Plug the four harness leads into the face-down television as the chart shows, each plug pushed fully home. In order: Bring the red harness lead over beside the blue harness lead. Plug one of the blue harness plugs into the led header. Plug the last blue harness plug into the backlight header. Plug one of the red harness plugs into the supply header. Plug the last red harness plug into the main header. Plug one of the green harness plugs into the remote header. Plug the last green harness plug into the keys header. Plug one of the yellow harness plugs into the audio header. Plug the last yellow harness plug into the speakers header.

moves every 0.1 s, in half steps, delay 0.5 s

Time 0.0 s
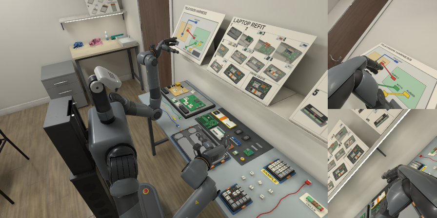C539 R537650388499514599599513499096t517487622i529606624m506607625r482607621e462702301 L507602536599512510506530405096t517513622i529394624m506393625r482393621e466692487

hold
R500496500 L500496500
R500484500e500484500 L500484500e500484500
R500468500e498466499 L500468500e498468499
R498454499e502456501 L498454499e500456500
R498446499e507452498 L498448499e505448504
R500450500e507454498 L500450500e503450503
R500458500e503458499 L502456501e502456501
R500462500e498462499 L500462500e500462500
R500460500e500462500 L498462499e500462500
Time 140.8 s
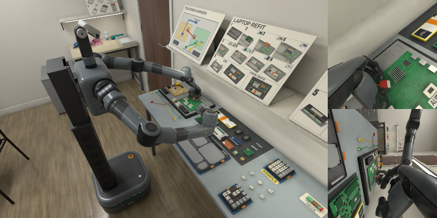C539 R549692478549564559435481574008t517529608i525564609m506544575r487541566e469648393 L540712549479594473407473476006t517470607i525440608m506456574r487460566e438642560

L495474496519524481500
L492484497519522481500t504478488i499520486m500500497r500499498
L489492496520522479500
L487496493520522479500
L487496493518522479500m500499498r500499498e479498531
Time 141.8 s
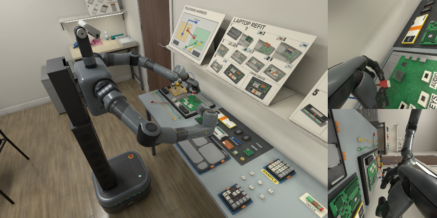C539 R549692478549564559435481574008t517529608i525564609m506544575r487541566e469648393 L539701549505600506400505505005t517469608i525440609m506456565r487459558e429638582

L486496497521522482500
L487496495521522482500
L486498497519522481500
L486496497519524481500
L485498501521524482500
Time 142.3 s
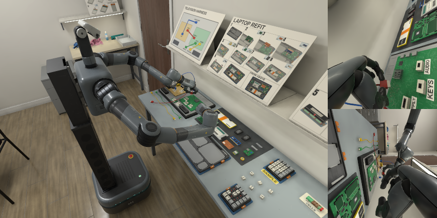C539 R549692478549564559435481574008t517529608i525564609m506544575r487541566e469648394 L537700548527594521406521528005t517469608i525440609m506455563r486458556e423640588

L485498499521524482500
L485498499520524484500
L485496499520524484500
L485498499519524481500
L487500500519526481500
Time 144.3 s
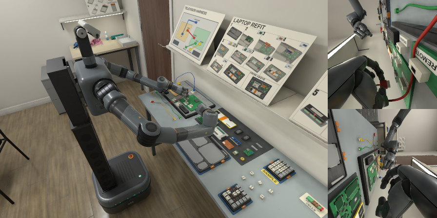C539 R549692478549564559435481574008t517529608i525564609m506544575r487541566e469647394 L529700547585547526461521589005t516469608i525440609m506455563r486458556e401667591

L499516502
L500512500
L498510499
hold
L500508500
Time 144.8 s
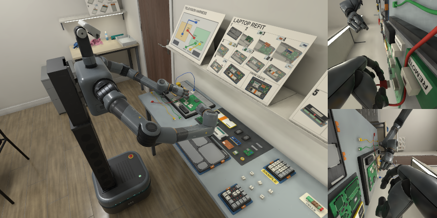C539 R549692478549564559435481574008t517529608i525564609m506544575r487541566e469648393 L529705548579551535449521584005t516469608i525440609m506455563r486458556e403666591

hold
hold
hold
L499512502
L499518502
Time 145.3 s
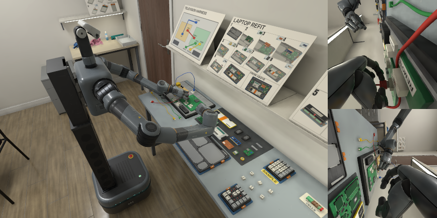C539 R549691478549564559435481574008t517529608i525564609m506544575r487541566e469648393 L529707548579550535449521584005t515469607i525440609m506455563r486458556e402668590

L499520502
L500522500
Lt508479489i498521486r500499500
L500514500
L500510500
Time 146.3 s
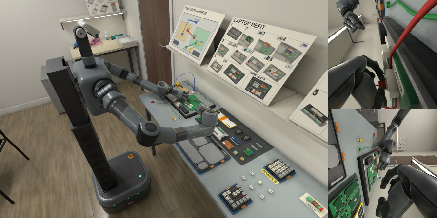C539 R548691478549564559435481574008t517529608i525564609m506544575r487541566e469648394 L529709548579550535449522584004t514469607i525440609m506455563r486457556e401670588

Lt499500500i500501500
L500504500t500501500i500499500
Lt500502500i500498500
Rt501499500 Lt500502500i500497500
Lt500503500i500497500
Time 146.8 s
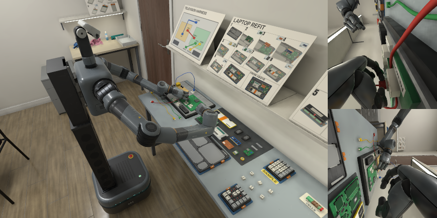C539 R549691478549564559435481574008t517529608i525564609m506544575r487541566e469648394 L529709548579551535450521584005t514469607i525440609m506455563r486457556e402670589

Li500497500
Lt501500500i500497501
R494500504499502502500 L501498498i500498500m500501504r500502504
R481500510500506506500 L500494500t502499500m500500506r500503506
R467500522501514509500 L492482497t502500500m500500506r500502507
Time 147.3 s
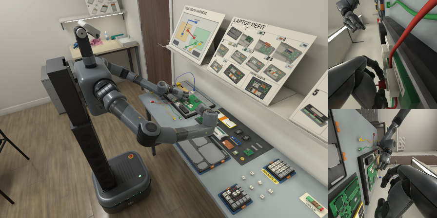C539 R549691478549564559435481574014t517525608i526567609m506544575r487541566e469648393 L529709548579551535449521584008t514472607i525438609m506455563r486457556e402670589

R448502539505524510500 L482464490500502500500m500500506r500501505
R436504550509530512500 L465446484499504502500t501500500i500501500r500500503
R433504553513532511500 L447434477498508506500m500501503r500500502
R432506555516532510500 L430436476498512506500m500500502r500500502
R434506555516530510500 L419444476498514506500m500500502
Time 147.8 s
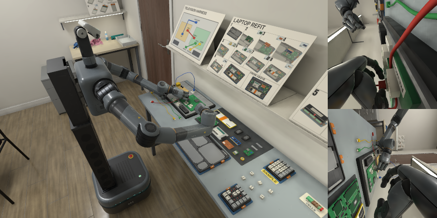C539 R546692480549566557439479576014t518525607i526567609m506544575r487541566e468647392 L529709548579551535449521584011t515472607i526435609m506456568r487459561e402669589

R436506556517530512500 L411454482498512506500t501500500e457436544
R436506556518528515500 L407466493499512502500e440452538
R434506555517526519500 L413478518500512500500e417474532
R433506557515524524500 L426490553500510500500
R435504558511518529500 L444500580500510500500
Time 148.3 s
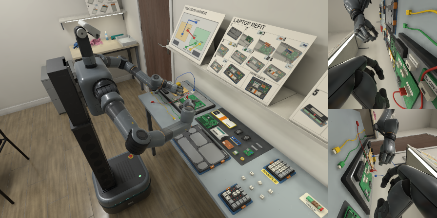C539 R529693494557566549466465587014t518525608i526567609m506544575r487541566e458649385 L515693542580553528455521587010t517472607i526436609m506456574r487460566e399653601

R439502553508514532500 L464508596501508498500
R444504546505510534500 L476514604500506500500
R450502540500506536500e547476518 L482514606500506500500
R455502537496504537500e557464520 L485512605499504502500
R458502534496504537500e553468525 L485510605501504504500
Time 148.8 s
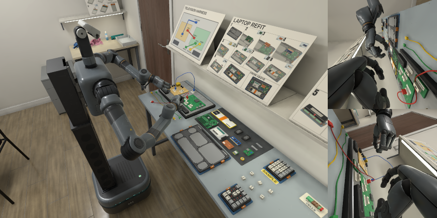C539 R509694510554571544499448585014t518525608i526567609m506544575r487541566e452662388 L491686550582555519465521591010t517472607i526436609m506456575r487460566e374644611

R463502534494502536500e550472528 L485508605501504504500
R465502532491500537500 L483508604500504506500
R465502532491500537500 L481506603499504508500
R467502533490502535500 L481504602499504508500
R469502534488502534500 L482504600499504508500
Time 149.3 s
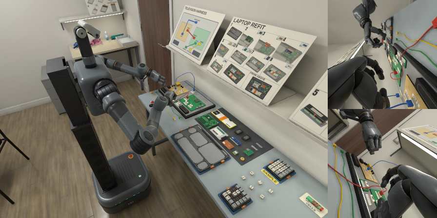C539 R496695521533585541520451585014t518525608i526567609m506544575r487541566e461658392 L486689575582555515469521593010t517472607i526436609m506456575r487460566e357651608

R471504534487502536500 L483504596499504508500
R473506535487502536500 L487502580500502506500
R472508537487504536500 L492504554501502504500
R470512538488506534500 L496502530
R469518540491510533500
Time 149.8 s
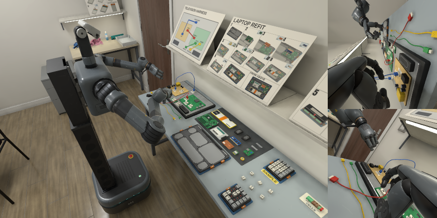C539 R485697530502594533536468588014t518525608i526567609m506544575r487541566e473653401 L481691604579561510473520594010t517472607i526436609m506456575r487460566e354648609

R467528539491514531500 L499500502
R465540534492516529500
R469540523496516524500
R479530512497512516500e491524514
R488518504499508508500e497510508
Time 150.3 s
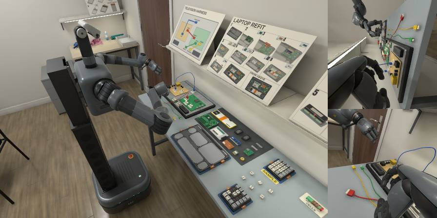C539 R475700540471593522546493588014t518525608i526567609m506544575r487541566e482652415 L478692620577564508474519595010t517472607i526436609m506456575r487460566e358646610

Re499504502
R498502499500500500500
hold
hold
R488506504498500495500
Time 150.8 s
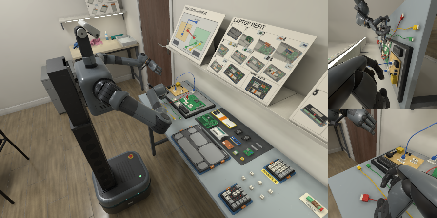C539 R467709546454586522557510582014t518525608i526567609m506544575r487541566e481661424 L478692620577564508474519595010t517472607i526436609m506456575r487460566e358646610

R475516512495498490500
R462524517494498487500
R460530518493498485500
R472532513496500488500
R487530506
R498524499
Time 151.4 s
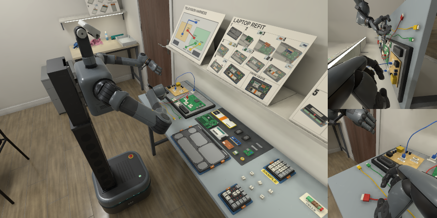C539 R466710547455587522558510581014t518525608i526567609m506544575r487541566e481662425 L478692620577564508474518595010t517472607i526436609m506456575r487460566e358647610

R501516498
R500508500
R500506500
R500504500
hold
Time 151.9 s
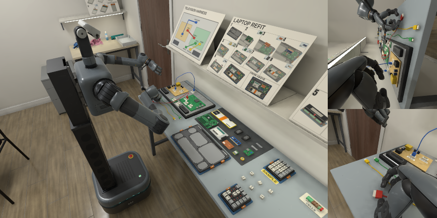C539 R458718550464592517558507581014t518525608i526567609m506544575r487541566e477670432 L478692620577564508474519595010t517472607i526436609m506456575r487460566e358647610

hold
R498500499t500505500i500495500
R497500501
R497500501i500495500
Ri500495500
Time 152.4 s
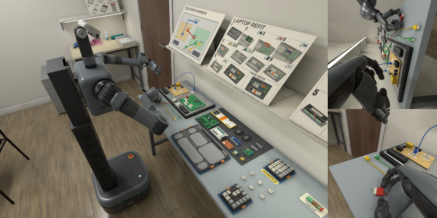C539 R458720550464592518558507581014t518525607i526567609m506544575r487541566e477670432 L478692620577564508474519595010t517472607i526436609m506456575r487460566e358647610

R500496500i500495500
R500490500501498498500t500501499i500496498
R503476499501496492500t501510495i499490493m500500497r500500498
R507462498502492484500t502515493i499487491r500500497
R513452498502488475500t501510496i499492495m500500497
R519450500502486469500i499491496m500500497r500500497
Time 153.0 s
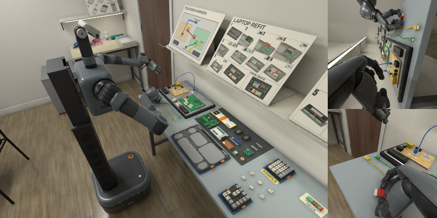C539 R458720550464592517558507581007t518529607i525562609m506544575r487541566e476670432 L478692620577564508474519595010t517472607i526436609m506456575r487460566e358647610

R528460504503484467500m500500497r500500497
R537470509503484467500t502510497i499490495m500500497
R544476513503486467500m500500497r500500497e518470508
R546478514503486467500
R547482512503486467500m500500497r500501497
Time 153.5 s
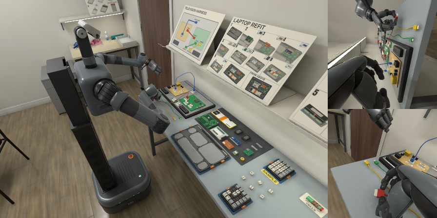C539 R460713550474595517553499585005t517530607i525560608m506544572r487541563e479667432 L478692620577564508474519595010t517472607i526436609m506456575r487460566e358647610

R547482512503486467500t502511496i499489494m500500497
R547480512503486467500
R546482514503484467500t502513494i499487492m500501498r500501499
R548484515501484466500t503515493i499485491
R549484513501486466500t503517492i499483489
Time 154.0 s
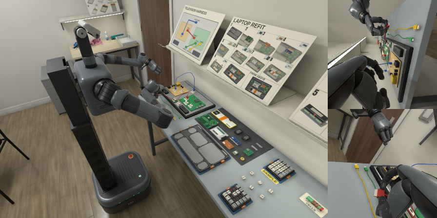C539 R472704553503598518537482591005t517530607i525560609m506544567r487541559e484659433 L478692620577564508474519595010t517472607i526436609m506456575r487460566e358646610

R550482513503486467500t504519491i499481488
R552482514503484467500t504521489i498480486
R552482516503482467500e508484503
R551484518504482470500e505490504
R552490522504484470500e501500509
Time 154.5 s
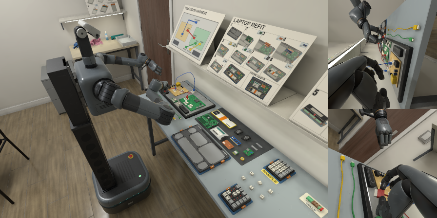C539 R486699557531592523516471594005t517530607i525560609m506545564r486542557e486655434 L478692620577564508474519595010t517472607i526436609m506456575r487460566e358646610

R549492530505484468500
R545496535505482468500
R544502539504482470500
R540504542504482470500
R537508540505482468500
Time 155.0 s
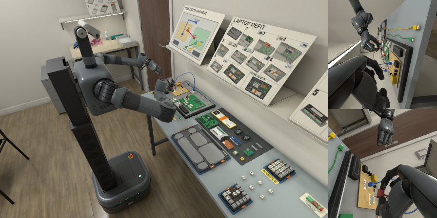C539 R502694562555577533489467594005t517530607i525560609m506545563r486543557e488652436 L478692620577564508474519595010t517472607i526436609m506456575r487460566e358646610

R531518532505484468500
R522530521504486472500
R514530509501490479500t504522488i498478485
R508522501501494485500
R504510499t503521490i498479487
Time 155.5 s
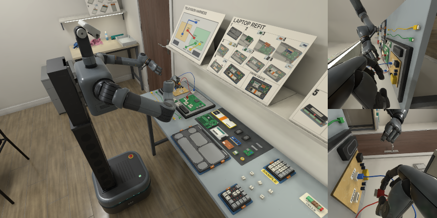C539 R514693572568558545466470589005t517530607i525560609m506545563r486543557e486657442 L478692620577564509474518595010t517472607i526436609m506456575r487460566e358646610

R500504500t504522489i498479486
Rt504519491i499481488r500501499
Rt503515494i499485491m500501498
Rt503512495i499487493m500501499
hold
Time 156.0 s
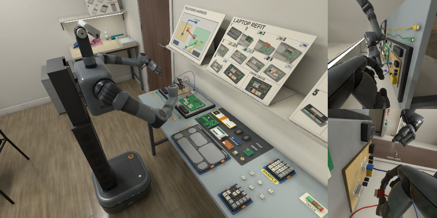C539 R520698578574540554450478584005t517530607i525559609m506545563r486543557e474674448 L478692620577564508474519595010t517472607i526436609m506456575r487460566e358646610

hold
R500498500
hold
hold
hold
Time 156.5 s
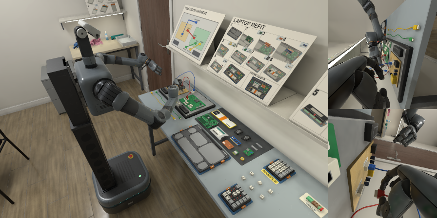C539 R520699578574540555450478584005t516530608i525559610m506546562r486544556e473675448 L478692620577564508474519595010t517472607i526436609m506456575r487460566e358646610

hold
R500508500501506504500
R501518503502512507500
R501526503504514508500
R501526503502512507500
R500522500501508504500
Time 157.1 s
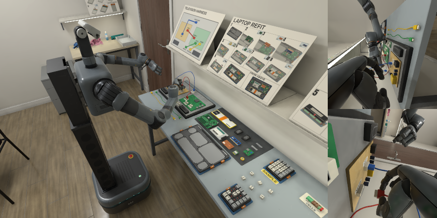C539 R520699578574540555450478584006t516530608i525559610m506546562r486544556e473675448 L478692620577564508474519595010t517472607i526436609m506456575r487460566e358646610

R500516500
R500516500
R498512499499500502500
R498510499t503513495i499486492m500499501r500499501
R500510500497500501500t504515493i499484490
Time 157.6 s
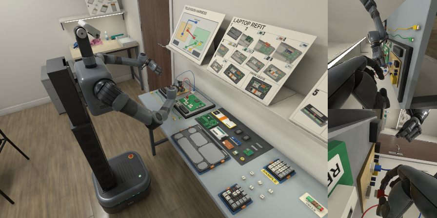C539 R520704578576544548460474588006t516530608i525559610m506546562r486544556e469679451 L478692620577564508474519595010t517472607i526436609m506456575r487460566e358646610

Rt504518492i498482489
R501508498t505520490i498481487
Rt506522489i499479485
Rt506523488i498477484
R501506498500500500500
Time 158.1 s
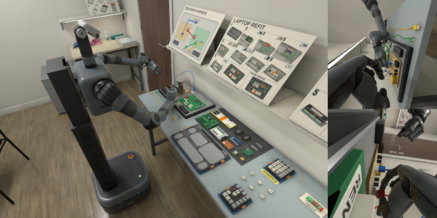C539 R520707578576545547461473588005t515531608i525559610m506545563r486543556e466681453 L478691620577564509474518595010t517472607i526436609m506456575r487460566e358646610

R501508498
R501512498497500501500i498477483
R503516499497500503500
R503516497
R503516497
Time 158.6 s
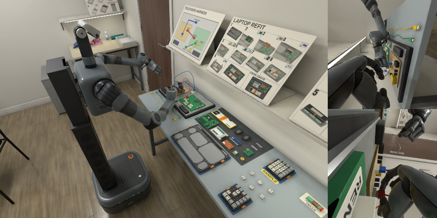C539 R520707578576545547461473588004t514531608i525559610m506545563r486543557e466681452 L478692620577564508474519595010t517472607i526436609m506456575r487460566e358646610

hold
hold
R503512497
hold
hold
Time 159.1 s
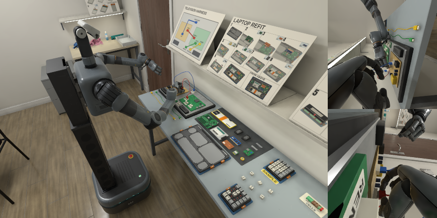C539 R520708579575547547461473588004t511532607i525559610m506545563r486543557e467681453 L478691620577564509474518595010t517472607i526436609m506456575r487460566e358646610

hold
R503508497499500502500
R504504495501500503500
R504502495504500506500
R505502493508500507500
R505506493504500506500
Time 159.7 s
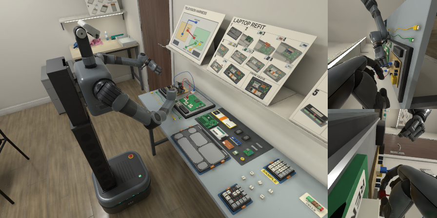C539 R520708579575547547461473588004t511532607i525559610m506545563r486543557e467681453 L478691620577564509474519595010t517472607i526436609m506456575r487460566e358646610

R504510495
R503514497499500502500
R503516497
R503516497
hold
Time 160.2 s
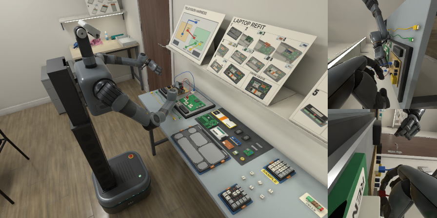C539 R520708578572548550462467587004t512532607i525559610m506545563r486543557e465683452 L478692620577564508474519595010t517472607i526436609m506456575r487460566e358646610

R503508497
R503506497
hold
hold
hold
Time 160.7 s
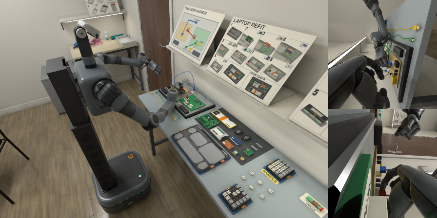C539 R520709578572549550463467587004t512532607i525559610m506545563r486543557e463683453 L478691620577564509474519595010t517472607i526436609m506456575r487460566e358646610

hold
R503504497t508521489i498479485m500500501 L491500488499496502500t500495500i500504500
R503502497t507512495i499489492m500499505r500499504 L480500474499492504500t501495499i500505498m500500499r500500499
R504500495t505501499i500501497m500498508r500500507 L464498451497484508500t500499500i500502500m500500501r500500501
R501494496t505496500i501505498m500500506r500498509 L452498432498476512500t500500499i500502499m500501500r500500501
R488470492t504496500i500505499m500501506 L443498421498476512500t500493497i499508496m500500498r500500498
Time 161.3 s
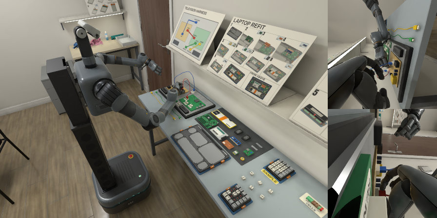C539 R520709578572549550463467587004t512532607i525559610m506545563r486543557e464683453 L478691620577564508474519595010t517472607i526436609m506456575r487460566e358646610

R471446486498496499500t503496501i500504500m500501505 L440498418496478511500t500498501i500500501m500499500r500500499
R454434473496492501500t501499500 L435496420495484509500t501496499i500503499m500500499r500500499
R441432462492488504500i500500501m500500501e583396438 L432496423495490507500t499502502i500496503m500500501r500500501
R430442452490488503500t499500500i500499500e564398438 L437506425495494509500
R427454443491490501500i500499500e540416440 L451520428495496509500r500500501
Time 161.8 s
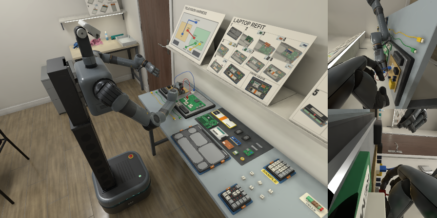C539 R520709578572549549463467587005t516531607i525562609m506543570r487541563e465682452 L470692610571568517461518591005t518469607i525440608m506456575r487460567e346640609

R433466436494492500500e520438437 L484538454497494509500i500499500
R442476431496494501500 L515554482497490508500t500501500
R469486419496496499500 L525548500498492506500
R497494406495496496500 L520534505499496504500
R525498403 L509516503
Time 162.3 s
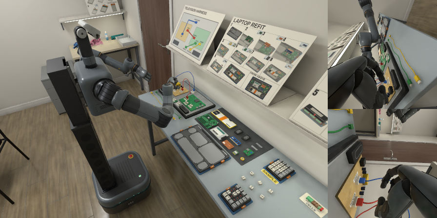C539 R507692569567552552457471585010t518528607i526565609m506544575r487540566e484661436 L452691589562575524447517583001t517466607i525441609m506456574r487460566e331625604

R547502408499498497500
R563508416499498497500
R572510421497498497500
R576510423496498499500 L499502502
R574508422497496501500
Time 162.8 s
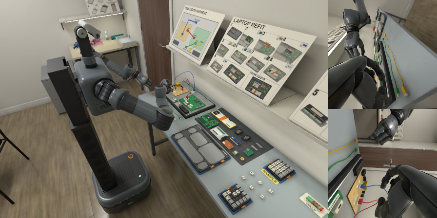C539 R495686548565554553452476584010t517528608i526565609m506544575r487540566e484648415 L454703583555579526441515579003t517467607i525440609m506456575r487460566e336630606

R573508419497494503500
R571506419495494502500
R571506419495492502500
R571504419496492505500
R569504418495492507500
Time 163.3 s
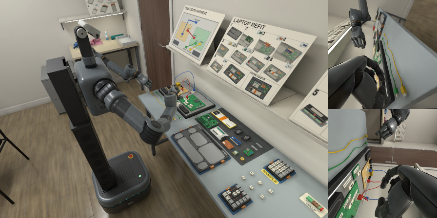C539 R514688522565555553450478584010t517528608i526565609m506544575r487540566e469650394 L454703583555579526441516579003t517467607i525440609m506456575r487460566e336630606

R567504418494490506500
R566502421494490504500
R564504425494492504500
R550504443495494502500
R532502464
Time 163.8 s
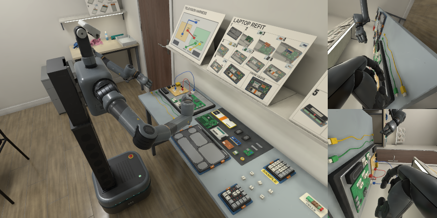C539 R532690502559558555445480581010t517528608i526565609m506544575r487540566e465648390 L454703583555579526441516579003t517467607i525440609m506456575r487460566e336630606

R517502483
R505500493499500502500
R500500500
hold
hold
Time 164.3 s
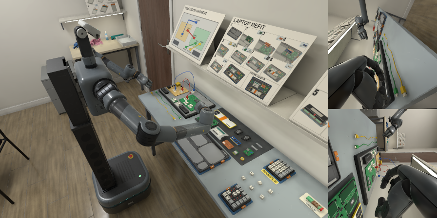C539 R549691481551564558438481576010t517528608i526565609m506544575r487540566e469645393 L454703583555579526441515579003t517467607i525440609m506456575r487460566e337630606

hold
L509512505t500495500i499504500
L517526512i499505500
L528538518
L533548520t500497500i499505500
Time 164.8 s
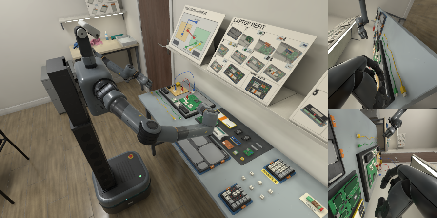C539 R551692479551564557439480576010t517528608i526565609m506544575r487540566e470645394 L454703583555579526441515579003t517467607i525440609m506456575r487460566e337630606

L524548515t500497500i499505500
L510540508t500497500
L494528498t500496500
L484518492t501498499i500503498
L477508488t502491495i499510494m500500498r500500498
